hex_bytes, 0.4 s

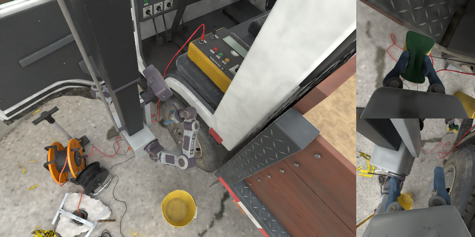R 37 1020 558, -59 77 24, 37 0 93, 72. L -219 1511 1057, 43 84 33, 75 -14 -64, 22. Base. Camera 1988, 8 88 48, 100 -9 0

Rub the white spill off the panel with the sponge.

800800800800800800000860A0C5565616D085AC0C800800800
